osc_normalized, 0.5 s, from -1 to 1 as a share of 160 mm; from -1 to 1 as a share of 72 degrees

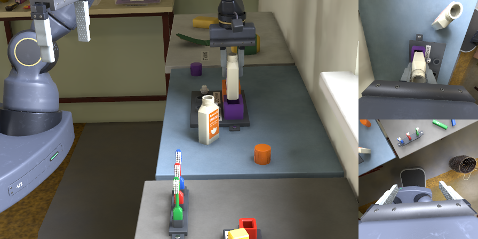R 376 -127 341, 0 0 -100, 0 -100 0, 110. L 533 368 129, 0 1 -100, -95 -32 0, 29. Camera 906 -938 625, -34 84 -42, 93 35 -4

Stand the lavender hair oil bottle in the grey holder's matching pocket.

[0.000, 0.000, 0.000, 0.000, 0.000, 0.000, -1.00, 0.008, 0.005, -0.049, 0.000, 0.000, 0.000, 0.56]
